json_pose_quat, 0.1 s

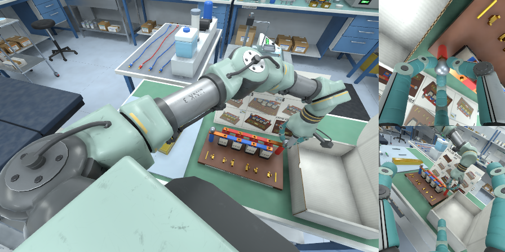R 279 -277 332, 52 84 -12, 84 -53 -11, 142, tips 0 -82 147, 71 41 147, -71 41 147. L 591 -42 107, 1 0 -100, -100 -4 -1, 20, tips 0 17 146, 14 -8 146, -17 -11 147. Base. Head 39 51. Camera 85 45 635, 49 39 -78, 62 -78 0
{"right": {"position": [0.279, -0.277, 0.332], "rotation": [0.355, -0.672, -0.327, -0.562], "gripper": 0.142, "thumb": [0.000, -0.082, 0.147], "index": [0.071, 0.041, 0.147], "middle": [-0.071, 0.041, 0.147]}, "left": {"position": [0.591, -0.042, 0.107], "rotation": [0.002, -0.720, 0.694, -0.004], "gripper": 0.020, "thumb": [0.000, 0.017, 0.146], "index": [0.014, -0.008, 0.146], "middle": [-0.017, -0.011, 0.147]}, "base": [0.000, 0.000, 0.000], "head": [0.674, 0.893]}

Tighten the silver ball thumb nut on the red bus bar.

{"right": {"rotation": [0.354, -0.672, -0.327, -0.562]}, "left": {"position": [0.590, -0.039, 0.108], "rotation": [0.002, -0.774, 0.633, -0.003], "gripper": 0.006, "thumb": [0.000, 0.015, 0.145], "index": [0.011, -0.007, 0.145], "middle": [-0.014, -0.008, 0.145]}}
